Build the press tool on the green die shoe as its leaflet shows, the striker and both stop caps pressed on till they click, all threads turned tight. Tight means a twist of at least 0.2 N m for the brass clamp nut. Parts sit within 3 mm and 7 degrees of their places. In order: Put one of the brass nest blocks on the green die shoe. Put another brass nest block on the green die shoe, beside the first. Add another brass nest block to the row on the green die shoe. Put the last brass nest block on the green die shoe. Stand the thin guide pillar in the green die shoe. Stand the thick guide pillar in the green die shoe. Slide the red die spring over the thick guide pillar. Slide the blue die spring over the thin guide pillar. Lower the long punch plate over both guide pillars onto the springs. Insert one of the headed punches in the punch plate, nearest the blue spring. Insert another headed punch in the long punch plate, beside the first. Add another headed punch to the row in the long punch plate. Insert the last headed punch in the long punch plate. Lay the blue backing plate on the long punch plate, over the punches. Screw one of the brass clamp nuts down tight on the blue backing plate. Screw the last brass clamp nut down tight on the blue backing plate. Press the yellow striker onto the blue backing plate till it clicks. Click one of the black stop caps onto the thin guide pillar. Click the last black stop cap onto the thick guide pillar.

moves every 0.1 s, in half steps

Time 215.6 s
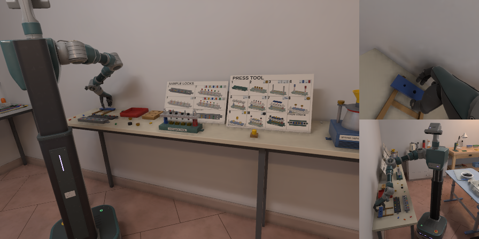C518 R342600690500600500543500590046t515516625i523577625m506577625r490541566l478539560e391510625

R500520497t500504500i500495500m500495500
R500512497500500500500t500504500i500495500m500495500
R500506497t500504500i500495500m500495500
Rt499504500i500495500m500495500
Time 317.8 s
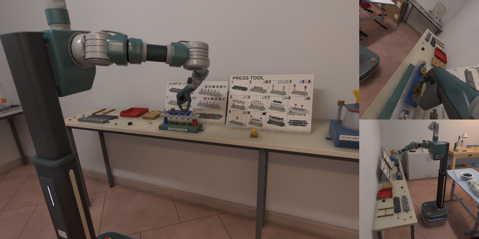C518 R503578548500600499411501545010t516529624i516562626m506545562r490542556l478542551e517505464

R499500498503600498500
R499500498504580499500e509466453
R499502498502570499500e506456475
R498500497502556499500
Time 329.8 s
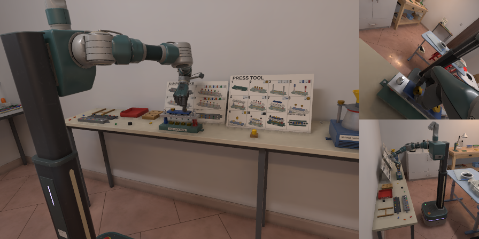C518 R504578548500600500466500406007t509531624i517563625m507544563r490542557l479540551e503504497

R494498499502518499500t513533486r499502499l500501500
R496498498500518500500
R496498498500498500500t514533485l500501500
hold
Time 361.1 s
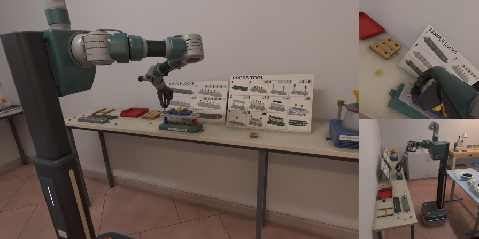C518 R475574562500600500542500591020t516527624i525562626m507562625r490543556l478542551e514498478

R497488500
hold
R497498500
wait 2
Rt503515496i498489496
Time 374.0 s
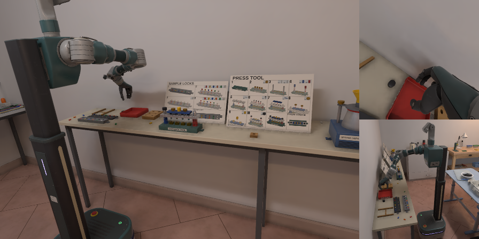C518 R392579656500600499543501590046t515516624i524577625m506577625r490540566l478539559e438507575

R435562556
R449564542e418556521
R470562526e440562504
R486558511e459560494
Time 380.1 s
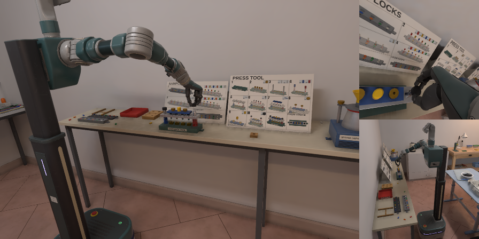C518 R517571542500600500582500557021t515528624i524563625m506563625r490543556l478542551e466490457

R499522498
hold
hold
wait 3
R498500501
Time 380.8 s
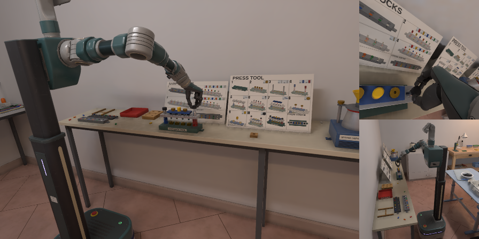C518 R517573542500600500582500557021t515528624i524563626m506563625r490543556l478542551e467490458

R501504502
R503508500
R504510499
R502510499
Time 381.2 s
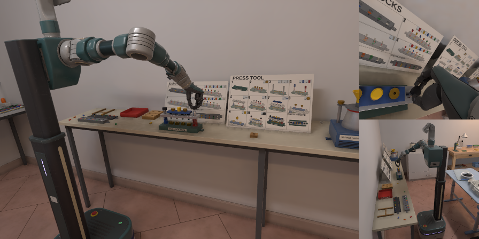C518 R518574542500600500582500557021t515528624i524563626m506563625r490543556l478542551e467490459

R500512500
R497512500
R497498500
hold
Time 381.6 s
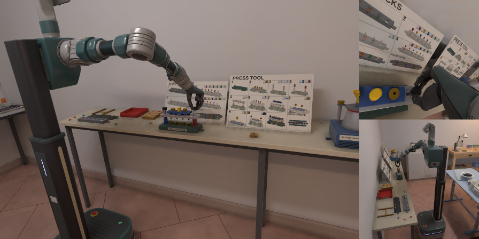C518 R518575542501600500582499557021t515528624i524563626m506563625r490543556l478542551e468491459

hold
hold
hold
hold
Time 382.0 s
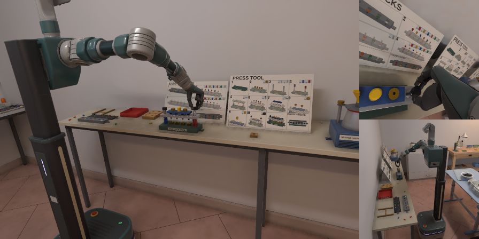C518 R518575542500600500582500557021t515528624i524563626m506563625r490543556l478542551e468491459

hold
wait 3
Rt500514496
R496502498
R496508498
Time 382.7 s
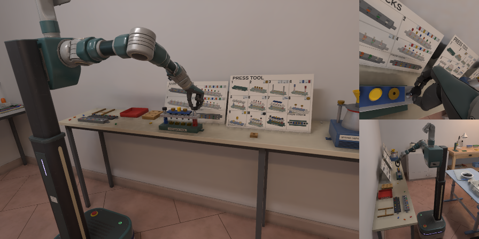C518 R518575542501600500582499557021t514528624i524563626m506563625r490543556l478542551e468490459

R496510498
R496512498498500501500
R497498500500500500500
hold
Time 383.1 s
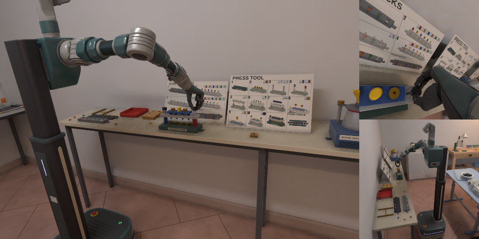C518 R518576542500600500582500557020t514528624i524563625m506564626r490543556l478542551e468491460

hold
hold
hold
Rt502513497m500491497
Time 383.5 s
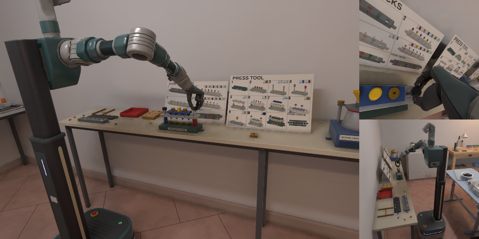C518 R518576542501600500582499557020t514528624i524563625m506564626r490543556l478542551e468490459

R497498500498500501500
R496496498
hold
hold
hold
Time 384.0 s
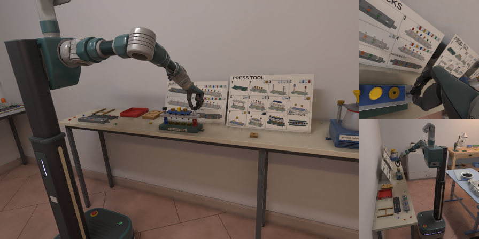C518 R518575542500600500582500557020t514527624i524562625m506563626r490543556l478542551e468490459

R498498501
hold
R498502504
R497504502
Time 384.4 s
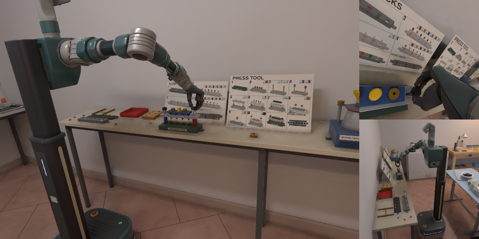C518 R518576543500600500582500557020t514527624i523562625m506563626r490543556l478542551e468491460

R498508501
R497498500
hold
Rt503514497i499494498
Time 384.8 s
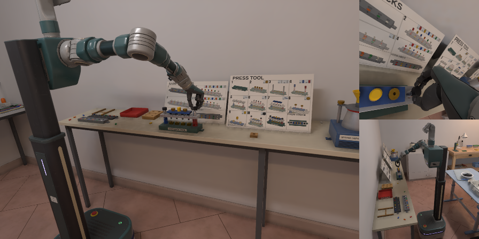C518 R518576543500600500582500557020t514527624i523562625m506563626r490543556l478542551e468491460

hold
hold
hold
R497500500t500511497i499496498m500495497
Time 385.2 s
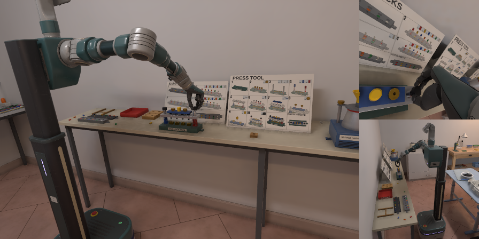C518 R518576543500600499582500557020t516527625i523562625m506563625r490543556l478542551e468491460

R499504498502500499500t500510498m500495498
R500506500i499496499
R499508498t500511497
R497512500t501513497i499495499m500494498
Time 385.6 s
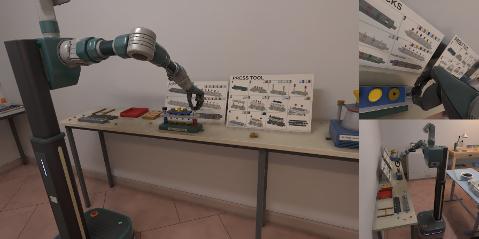C518 R519576543500600500582499557020t515527624i523562625m506563625r490543556l478542551e468491460

R499498498t501515496i499494498m500493497
hold
R500496500
hold
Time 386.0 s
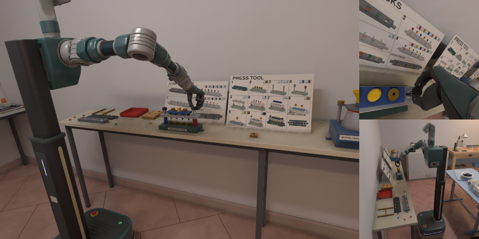C518 R519576543500600500582500557020t515528624i523562625m506563625r490543556l478542551e468491460

hold
hold
R496496498t500509498i500497499m500495498
R496494498
R497494500
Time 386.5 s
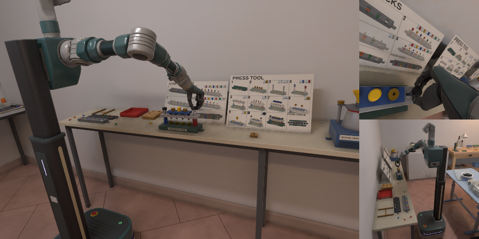C518 R519576543500600500582500557020t515528624i523562625m506563625r490543556l478542551e468490460

hold
R497498500
hold
hold
R496500498500500497500
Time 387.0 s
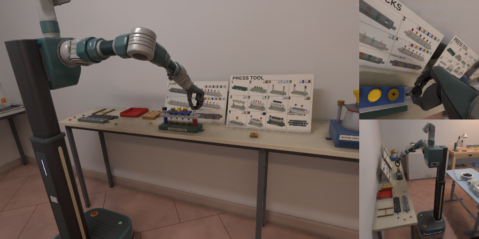C518 R519575543500600500582500557020t515528624i524562625m506563625r490543556l478542551e468490460

R492504496499500496500
R491508495499500496500
R492508496499500496500
R495510496
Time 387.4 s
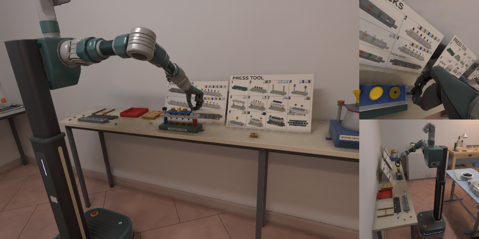C518 R518576542504600500582497557020t515528624i524562625m506563625r490543556l478542551e468490459

R497498500500500500500t500511497i499496499m500494498
R497498500t501513497i499495499
hold
Rm500493497
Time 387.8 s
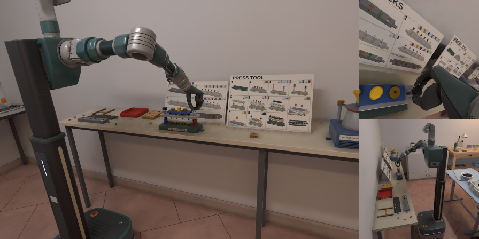C518 R518576542503600500582497557020t515528624i523562625m506563625r490543556l478542551e468490459

Rt501512497
hold
Rt501511497
R496500498t501509498i499497499m500494498
hold
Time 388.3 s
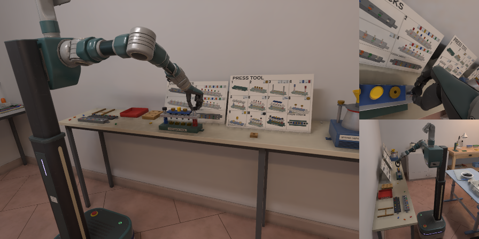C518 R518576542503600500582497557020t515528624i523562625m506563625r490543556l478542551e468490459

R496504498497500500500
R497510500i500496499
R497514500t501511498
R497498500500500500500t501512497i500495499m500493498
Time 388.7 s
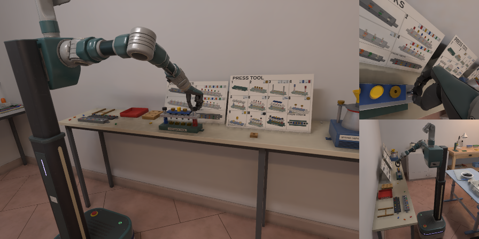C518 R518577542503600499582498557020t515528624i524562625m506563625r490543556l478542551e468490460

Rt501513496m500492497
hold
hold
hold
hold
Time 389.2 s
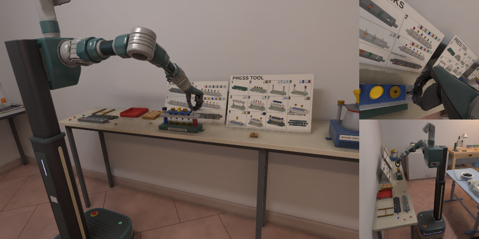C518 R518577542503600499582498557019t515528624i524562625m507563625r490543556l478542551e468490460

Rt501509498i499497498m499494497
R496500498
Ri499497499
Rt500509498m500494498
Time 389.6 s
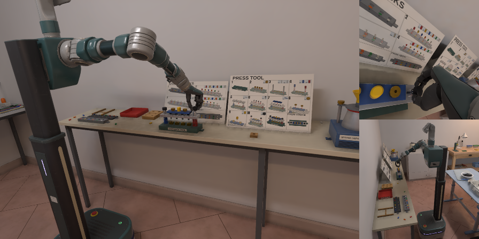C518 R518577542503600499582498557020t516528624i524562625m506563625r490543556l478542551e468490460

hold
hold
R497496500497500500500
R497496502494500495500
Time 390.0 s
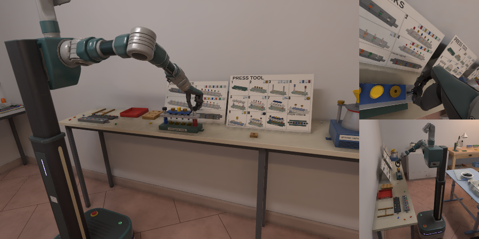C518 R518577542503600498582498557020t516528624i524562625m506563625r490543556l478542551e468490460

R494496505485500491500
R492496506479498486500
R493496508475500484500
R493498508475500484500
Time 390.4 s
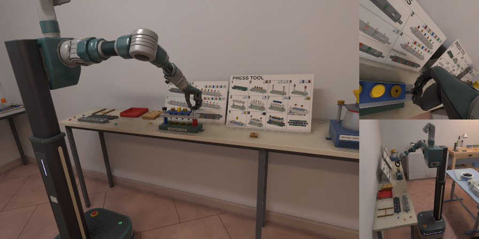C518 R517576542511598486582499558020t516528624i524562625m506563625r490543556l478542551e470492463

R492498506477500487500
R494498505483500491500
R496498501489500493500
hold
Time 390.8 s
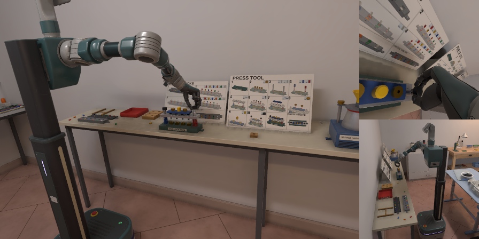C518 R517576543518595474582500558020t516528624i524562625m506563625r490543556l478542551e472494467

hold
hold
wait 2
R497502500
R496504498
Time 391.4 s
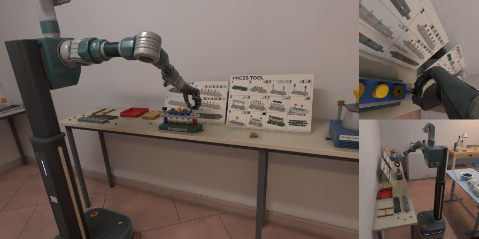C518 R517576543519595473582500558020t516528624i524562625m506563625r490543556l478542551e472494468

R496506498
R497504500
R497504500
hold
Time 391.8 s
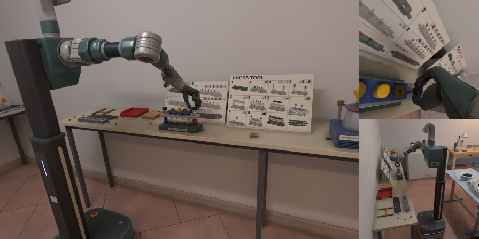C518 R517577543519595473582500558020t515528624i524562625m506563625r490543556l478542551e472494468

R496504498
R497498500t499511497i499496499
hold
hold
